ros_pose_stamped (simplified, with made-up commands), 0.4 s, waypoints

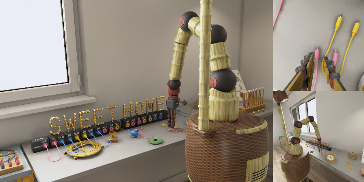R 485 -58 48, 5 2 -100, 41 -91 0, 22. Base. Camera -816 1037 671, 82 -52 -22, -54 -84 -3
pose: {position: {x: 0.4852, y: -0.0585, z: 0.0478}, orientation: {x: -0.977, y: -0.209, z: -0.026, w: 0.005}}
gripper: {position: 0.0225}
base: {forward: 0.0000, left: 0.0000, turn_left: 0.000}

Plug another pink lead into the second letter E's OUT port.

pose: {position: {x: 0.4871, y: -0.0593, z: 0.0470}, orientation: {x: -0.978, y: -0.209, z: -0.027, w: 0.004}}
base: {forward: 0.0001, left: 0.0000, turn_left: 0.000}
